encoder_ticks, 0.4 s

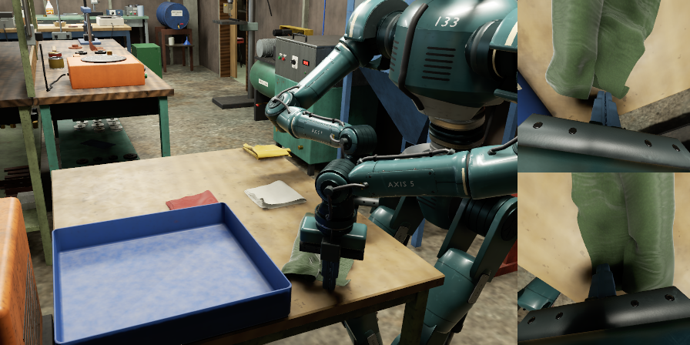R joints 49 13 -89 109 46 -91 43, 292 34 14, 6 7 -100, 76 -65 0, 0. L joints 66 40 -93 95 75 -73 -75, 437 168 13, -5 -7 -100, -75 66 -1, 0. Torso joints 434. Base. Camera 891 757 518, -43 -83 -37, -89 45 2
2608,2198,1041,3285,2576,1012,2541,0,2804,2506,995,3124,2901,1223,1189,0,434,0,0,2048

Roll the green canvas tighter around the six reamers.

2609,2198,1042,3286,2581,1007,2541,40,2807,2506,994,3125,2898,1216,1193,41,434,0,0,2048
